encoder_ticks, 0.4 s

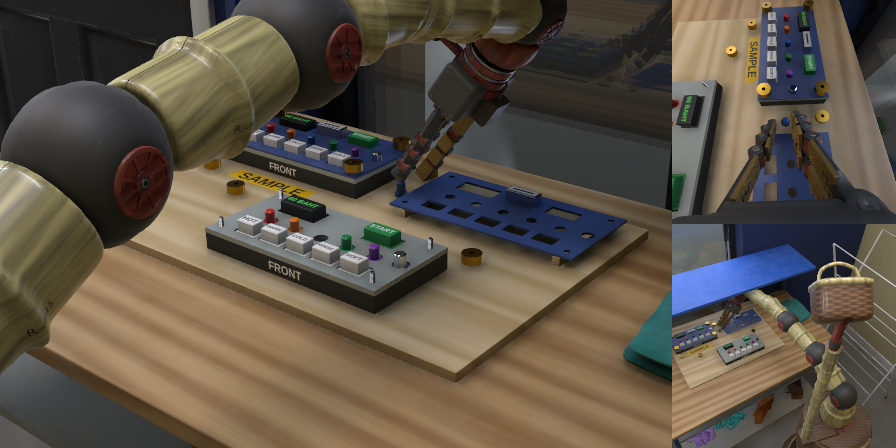R joints -20 64 8 32 37 77 85, 782 440 63, -16 56 -81, 96 27 0, 25. Torso joints 49. Base. Camera -5 -603 589, 49 76 -42, 83 -55 -3
1824,2773,2137,2409,2467,2919,3016,25,49,0,0,2048

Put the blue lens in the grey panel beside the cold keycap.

1813,2796,2132,2395,2469,2908,3020,25,49,0,0,2049
